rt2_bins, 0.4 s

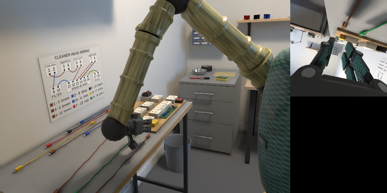R 596 -210 77, -34 -87 -36, 93 -36 -1, 30. Camera 500 701 499, 9 -95 -31, -100 -7 -6

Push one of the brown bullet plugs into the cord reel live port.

0 125 119 110 118 132 128 187
